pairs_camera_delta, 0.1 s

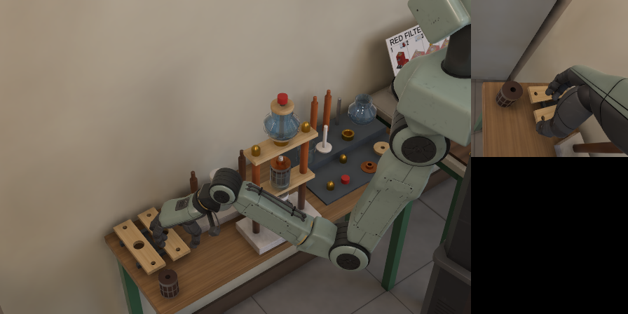R -153 224 1817, -2 67 74, -99 -12 9, 62, tips 19 15 149, 31 97 150, 8 97 150, -13 48 79. Base. Camera 1509, -2 -73 -68

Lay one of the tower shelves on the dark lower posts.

position x=-11 y=-2 z=+5 rotation rx=+0.2 ry=-1.9 rz=-2.3 grip=+1 thumb thumb_x=+0 thumb_y=+0 thumb_z=+0 index index_x=+0 index_y=+0 index_z=+0 middle middle_x=+0 middle_y=-1 middle_z=+0 ring ring_x=+0 ring_y=+0 ring_z=+0 | base forward=+0 left=+0 turn_left=+0.0
